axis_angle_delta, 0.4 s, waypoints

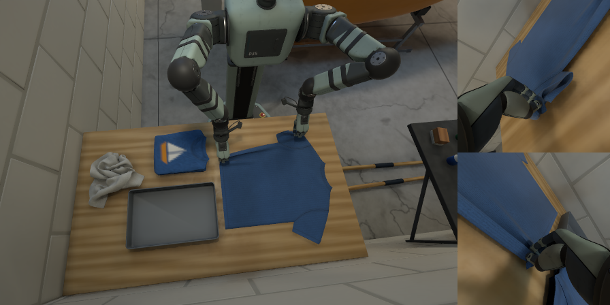R 439 -175 22, -5 0 -100, 100 0 -5, 0, tips 13 39 102, 15 49 106, 2 44 104, -10 41 102. L 359 163 49, -6 -1 -100, -100 1 6, 0, tips 14 -39 101, 14 -50 105, 4 -45 104, -10 -43 102. Base. Camera 776 -225 982, -35 7 -94, 11 99 3

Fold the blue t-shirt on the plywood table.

right position: 0.9 0.0 1.2; rotation: 0.03 1.00 -0.01 3.1; thumb: 0.3 2.0 -1.1; index: 0.1 -1.9 -0.8; middle: 0.1 -0.7 -0.3; ring: 0.0 0.0 0.0
left position: 3.0 0.1 3.5; rotation: 0.01 1.00 -0.01 3.0; thumb: 0.2 -1.9 -1.1; index: 0.3 1.9 -0.8; middle: 0.0 0.5 -0.2; ring: 0.0 0.0 0.0
base: 0.0 0.0 0.0
